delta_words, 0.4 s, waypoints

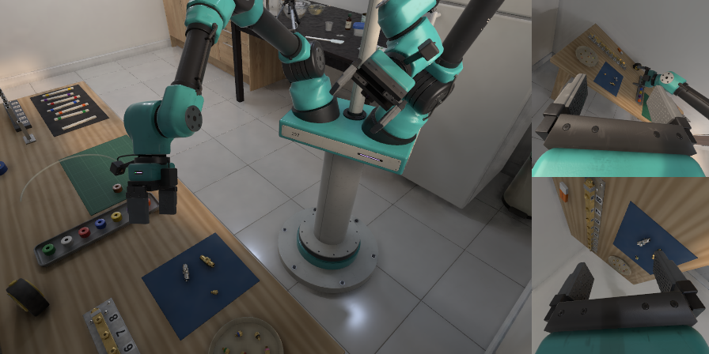R -234 498 454, 1 79 -61, 23 59 77, 94. L 169 289 528, -68 31 -66, -71 -49 50, 94. Camera 651, 0 66 75, 100 0 0

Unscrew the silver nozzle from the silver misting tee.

R right 11 down 33 near 42 tipaway 11 ccw 25 tipleft 13 L right 0 tipaway 0
